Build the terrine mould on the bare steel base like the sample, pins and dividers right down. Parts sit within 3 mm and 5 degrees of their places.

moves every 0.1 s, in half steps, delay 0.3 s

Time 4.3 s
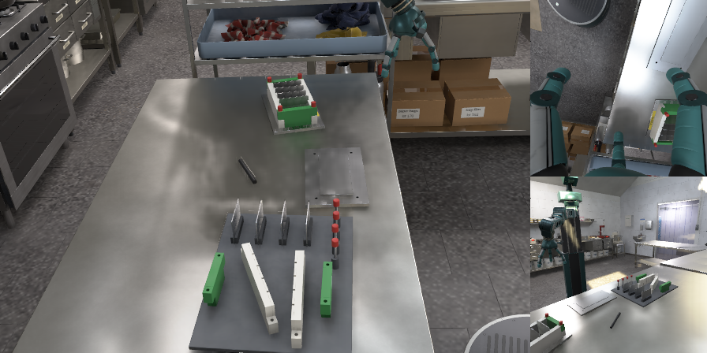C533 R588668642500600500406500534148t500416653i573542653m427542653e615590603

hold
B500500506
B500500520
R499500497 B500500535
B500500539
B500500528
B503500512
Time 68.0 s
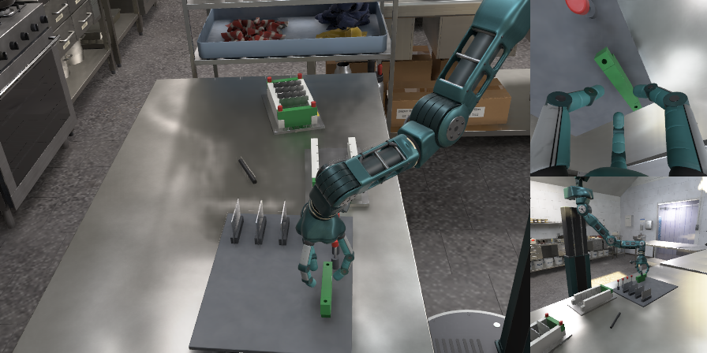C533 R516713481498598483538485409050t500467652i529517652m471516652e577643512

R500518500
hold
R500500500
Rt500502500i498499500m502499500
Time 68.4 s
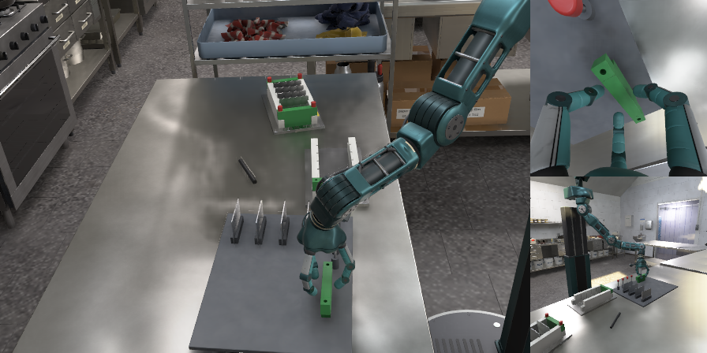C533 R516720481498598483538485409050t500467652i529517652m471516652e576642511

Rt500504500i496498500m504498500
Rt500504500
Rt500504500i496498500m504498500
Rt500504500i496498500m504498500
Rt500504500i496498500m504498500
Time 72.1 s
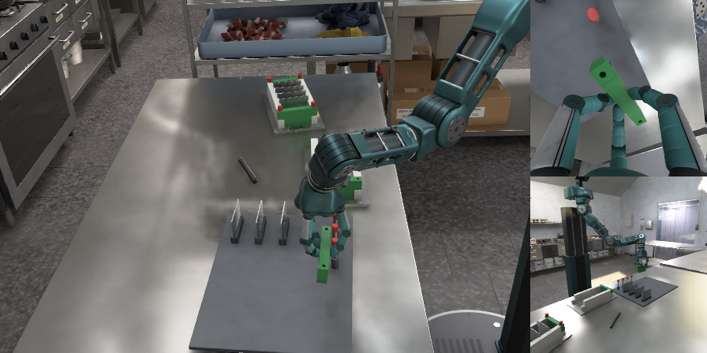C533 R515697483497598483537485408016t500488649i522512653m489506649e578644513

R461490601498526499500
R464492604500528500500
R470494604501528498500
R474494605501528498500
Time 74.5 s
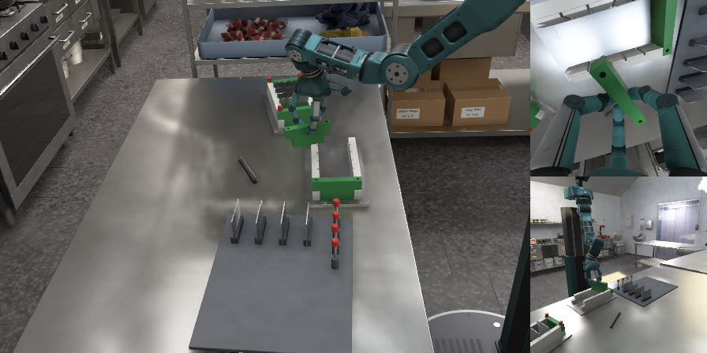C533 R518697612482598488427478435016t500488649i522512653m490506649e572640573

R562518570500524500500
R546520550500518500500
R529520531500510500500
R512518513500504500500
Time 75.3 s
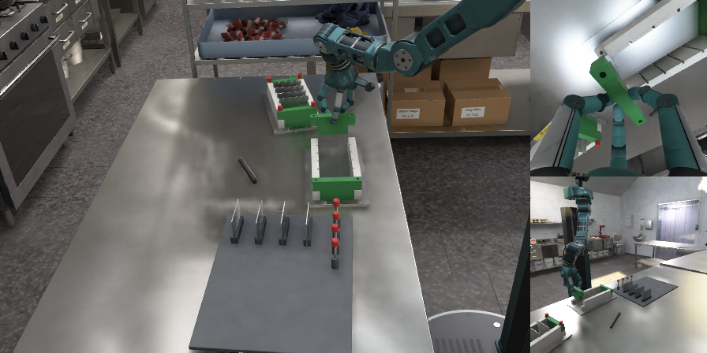C533 R536704636479597491413477456016t500488649i522512653m490506649e580639587

hold
R500498500
hold
R500496500
R500484500
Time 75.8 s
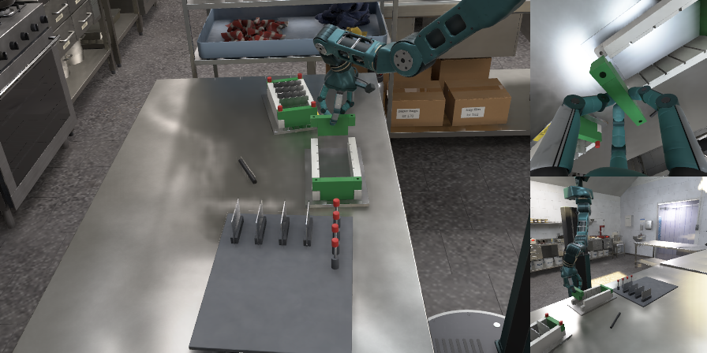C533 R536705636479597492413477456016t500488649i522512653m490506649e580639587

R500470500
R500464500
R502468501
R500480500499500497500
hold
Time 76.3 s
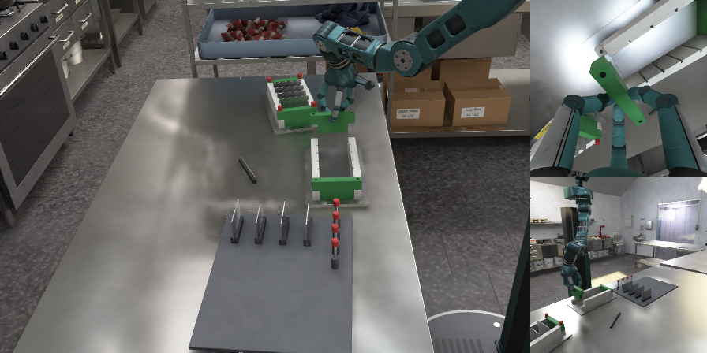C533 R536701636479597492413477456016t500488649i522512653m490506649e580639587

hold
hold
R500500500
R502510501e503512499
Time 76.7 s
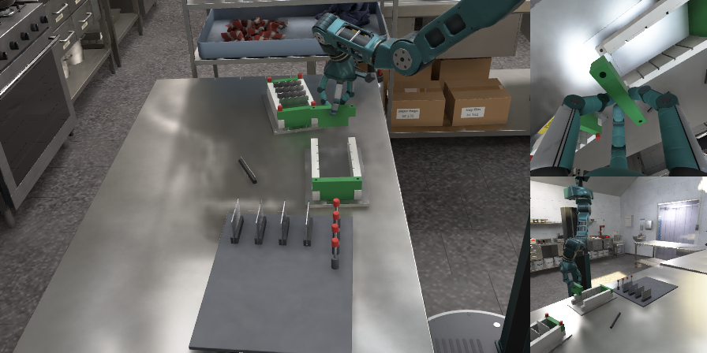C533 R536697636480598491413478456016t500488649i522512653m490506649e580639587

R502524501e503528499
R501534498e503538499
R498532499e500534500
R500520500e500522500
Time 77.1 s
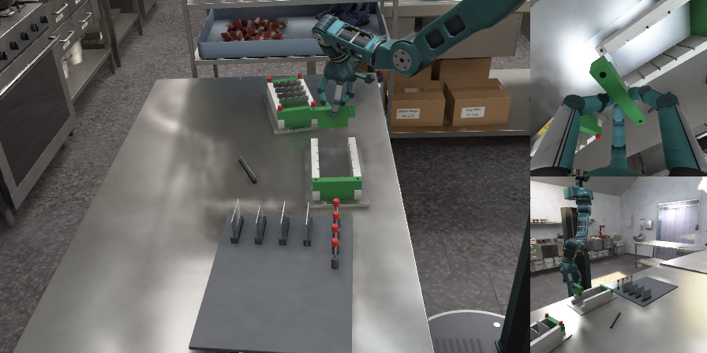C533 R537699636480598491413478456016t500488649i522512653m490506649e580639587

R500506500
hold
hold
hold
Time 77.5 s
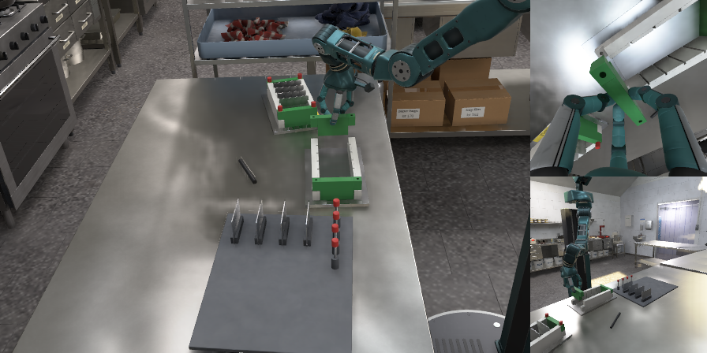C533 R536705636480598491413478456016t500488649i522512653m490506649e580646587

hold
R500504500501502503500
R502510501
R503512499
R501510498
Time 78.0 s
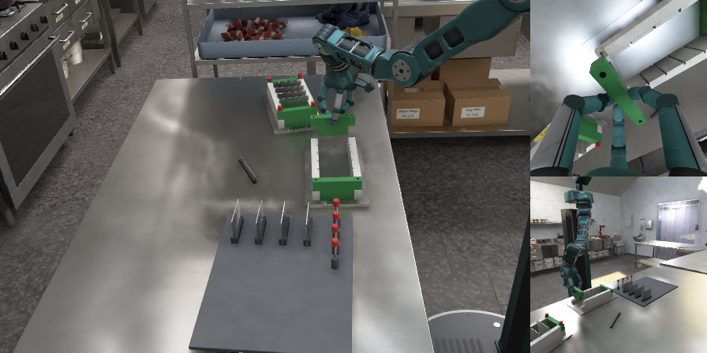C533 R536704636480598491413478456016t500488649i522512653m490506649e580646587

R500510500
R500512500
R500512500
R501512498
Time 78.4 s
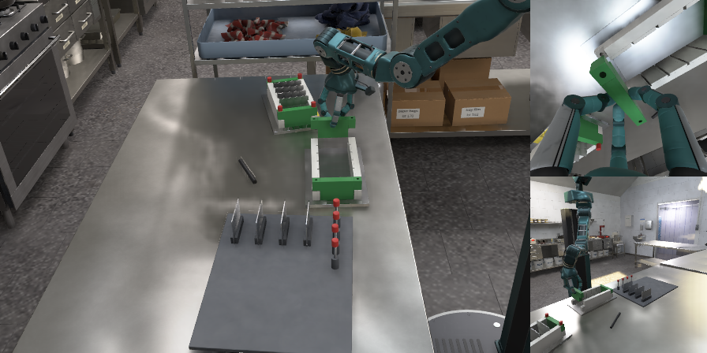C533 R537707636479597492412477457016t500488649i522512653m490506649e581647587

R500510500
R500510500
R500510500
R500510500
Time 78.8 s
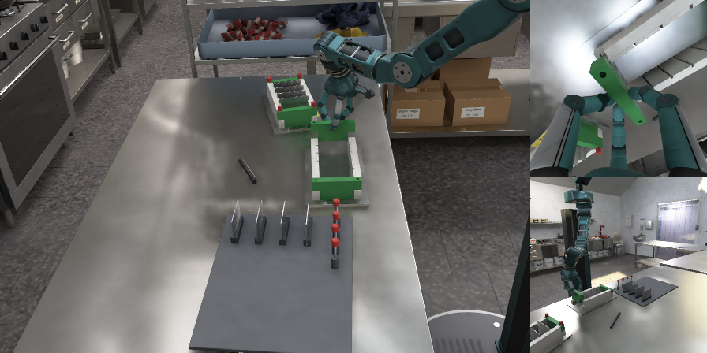C533 R537709636479597492413477457016t500488649i522512653m490506649e580647587

R500510500
R500510500
R503512499
R500510500
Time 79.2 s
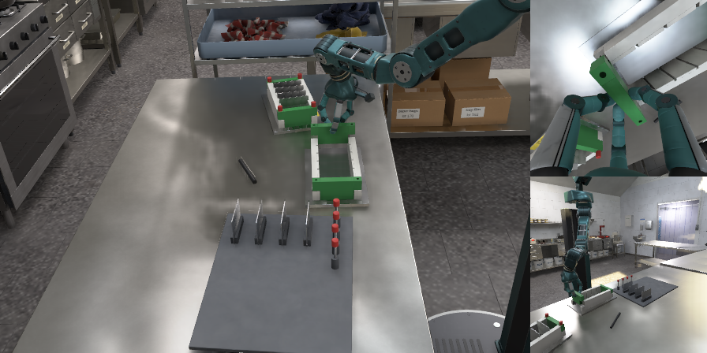C533 R536712636479597492413477457016t500488649i522512653m490506649e580646587

R500512500
R500510500
R500510500
R500510500
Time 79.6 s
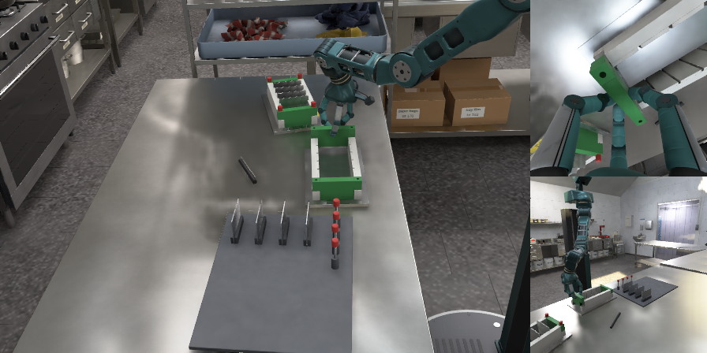C533 R537714636479597492413477457016t500488649i522512653m490506649e580646587

R500510500
R500510500
R500510500
R500510500
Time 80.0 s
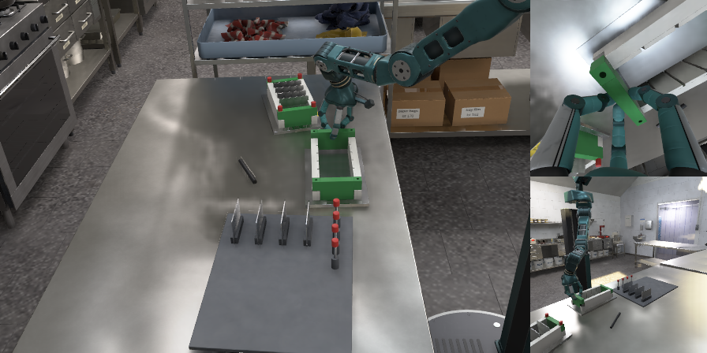C533 R537717636479597492413477457016t500488649i522512653m490506649e580646588

R500512500
R501512498
R501508496
hold
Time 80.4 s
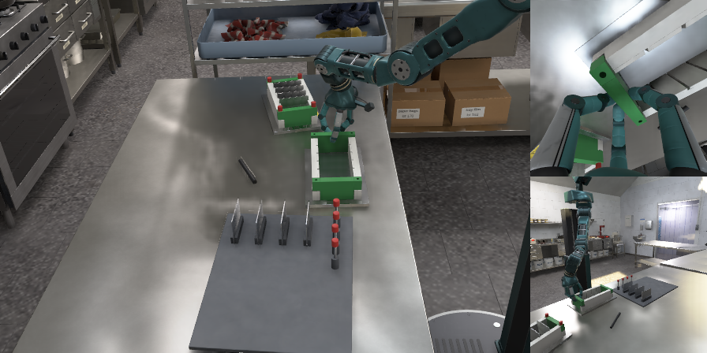C533 R537719636479597492412477457016t500488649i522512653m490506649e579645588

R500500500
R500500500
hold
Rt500505497i478487488m511494493
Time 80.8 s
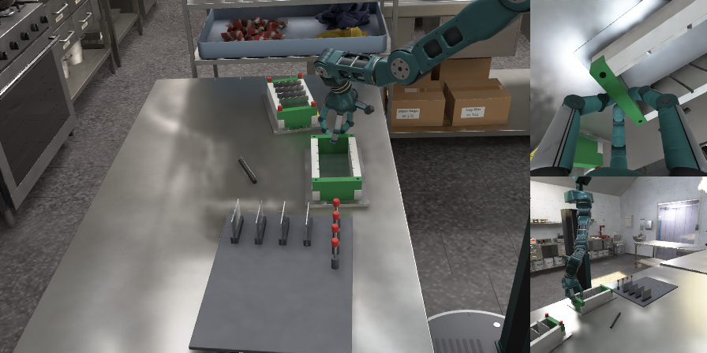C533 R537721636479597492413477457016t500488649i522512653m490506649e579645588

Rt500496500i488493494m501500498
Rt500486503i500500498m489507502
Rt500483504i504503500m484509504
Rt500484503i505503500m484509504
hold
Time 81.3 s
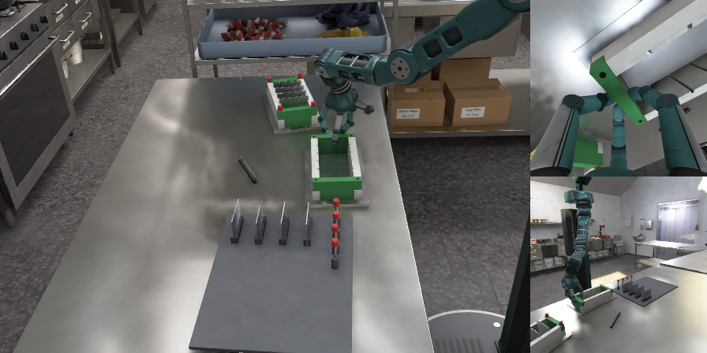C533 R537721636479597492413477457018t500486649i522513653m489506649e579645588

Rt500498500m497502500
hold
Rt500502500m501499500
hold
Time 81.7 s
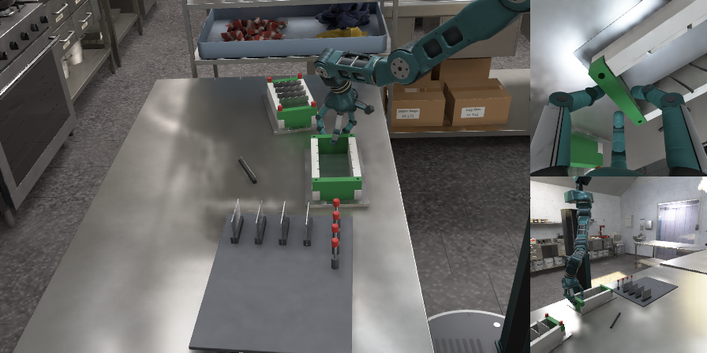C533 R537721636479597492413477457046t500468652i526515653m473516653e579645588

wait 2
R500482500
R500466500
R500460500
R501466498
R501480498
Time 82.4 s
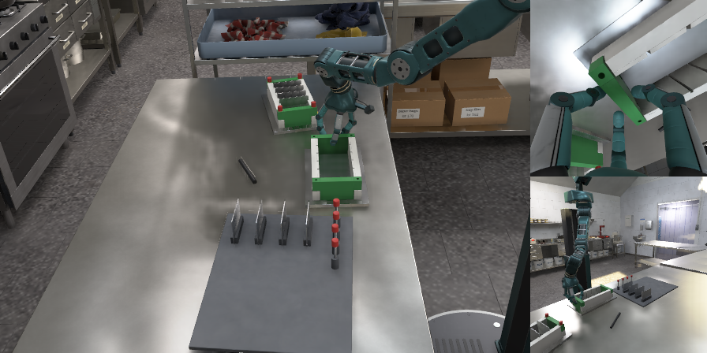C533 R537720636479597492413477457044t500470652i527515653m474515653e579645588

R500492500
hold
hold
hold
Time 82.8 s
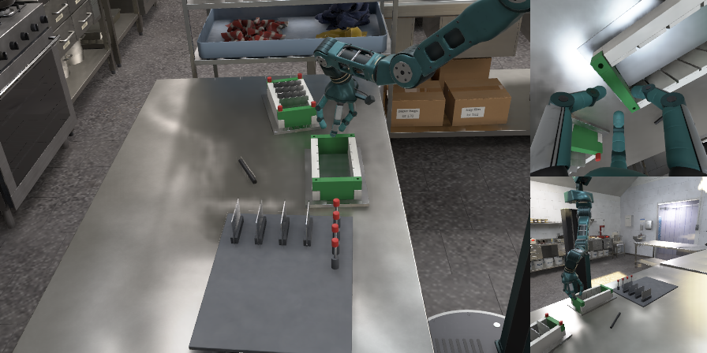C533 R537713636479597492413477457044t500470652i527515653m474515653e580647587

R500490500e500488500
R500474500e500472500
R500464500e500462500
R501466498e500464500
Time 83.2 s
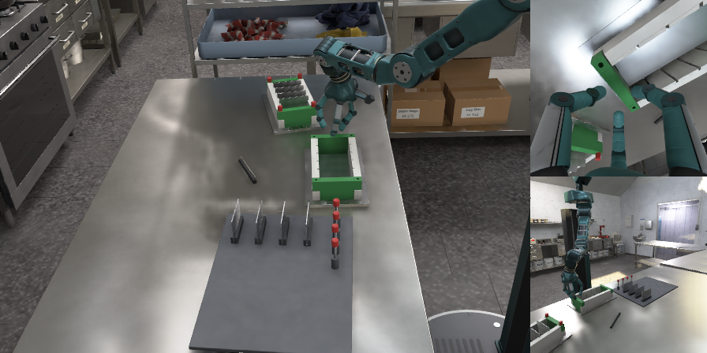C533 R537713636479597492413477457044t500470652i527515653m474515653e580647587

R501478498e500476500
hold
hold
hold
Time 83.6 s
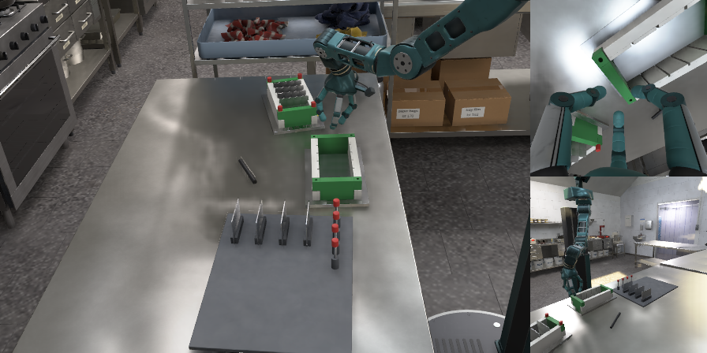C533 R537706636479597492413477457044t500470652i527515653m474515653e580640587

hold
hold
R500488487500494500500t500505500i495497500m505497500
R499478472501486498500
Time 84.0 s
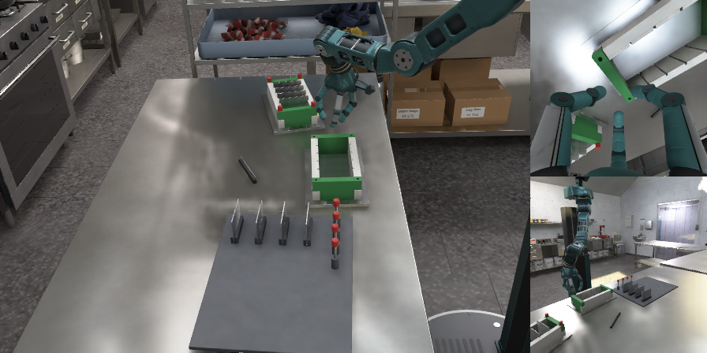C533 R536706636479597492413477457044t500470652i527515653m474515653e580639587

R496478452501476496500t500505500i495497500
R495480437501470496500t500504499i494497498m506497498
R495484428501466496500t500501500i499499500m501499500
R493488428502464494500
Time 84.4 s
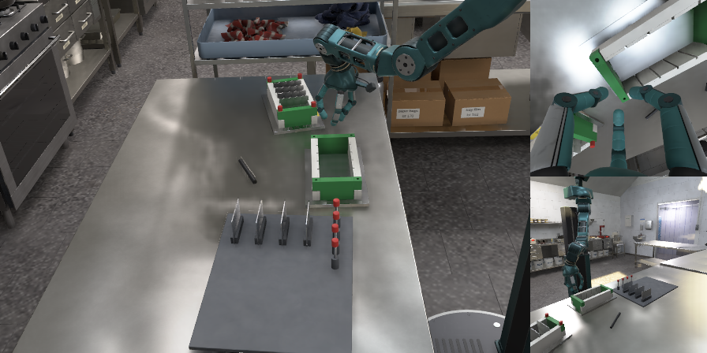C533 R536703632480598491415478451035t500474652i523513653m477513653e581641585

R494490426504462495500
R494492426503464497500
R496494427503464497500
R494496426503464497500
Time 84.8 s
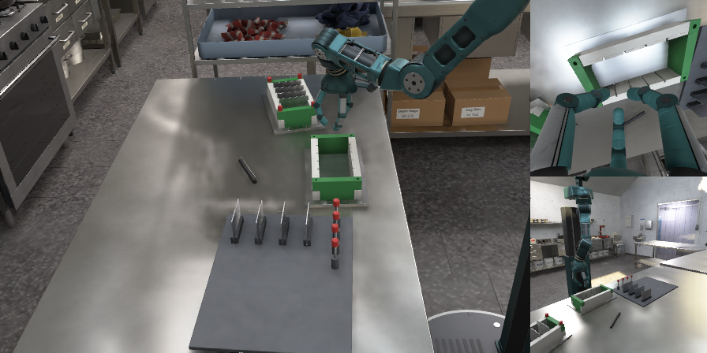C533 R535699617486598489430482431031t500476652i521512652m480512652e583648575

R494496426503464497500
R493498428503464497500
R494498426503464497500
R494500426505464498500
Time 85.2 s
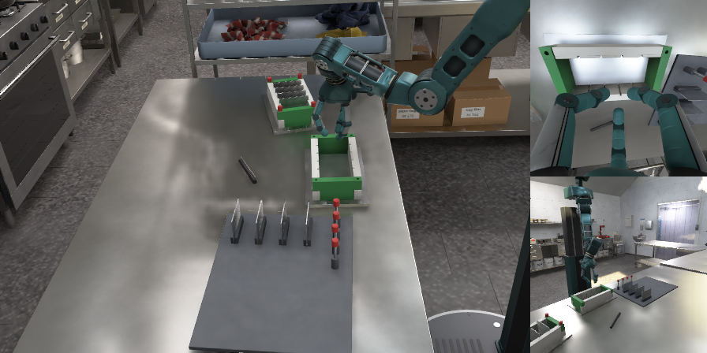C533 R534698601492599489450486414031t500476652i521512653m479512652e587653564

R494502426504464499500
R496502427504464499500
R496504427504464499500
R494504426504464499500
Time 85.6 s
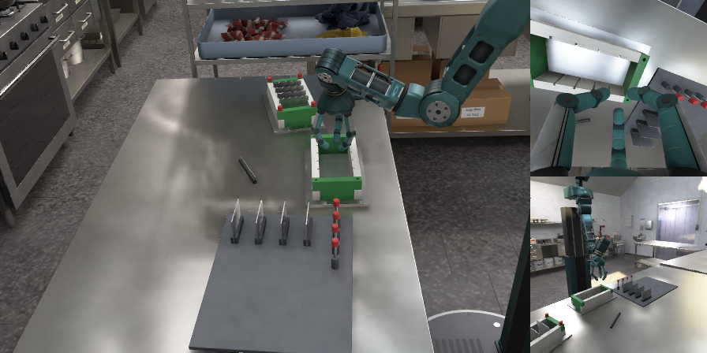C533 R533698586497600491474490404031t500476652i521512653m479512652e590657556

R494506426504464499500
R496508427504464499500
R496510427504464499500
R496512427504464501500
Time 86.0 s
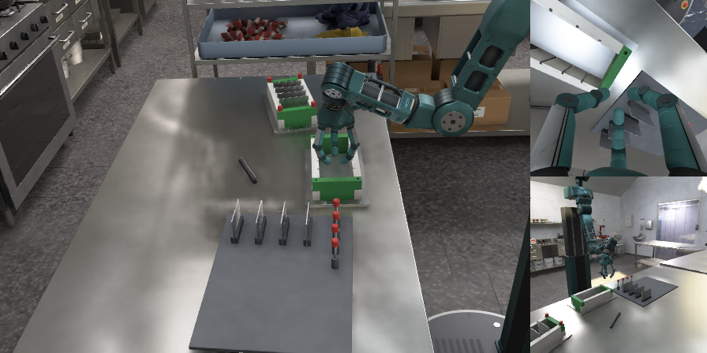C533 R532699570499600494501494400031t500476652i521512653m479512652e595659549

R495516430504466501500
R495518437504468501500
R497522453502476501500
R499522468500484500500
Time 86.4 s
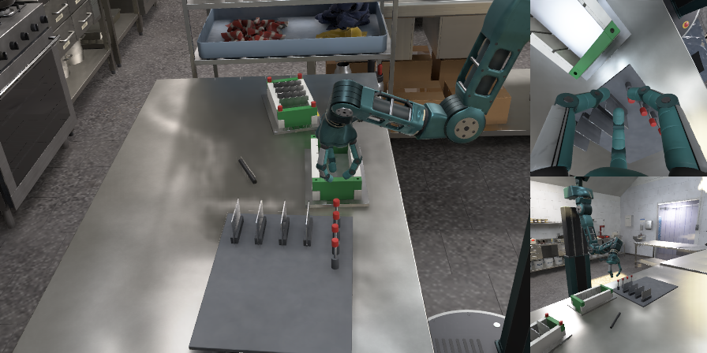C533 R531701555500600498527498404031t500476652i521512653m479512652e599660543

R499516485
R499510496
R498504499499500502500
R500502500
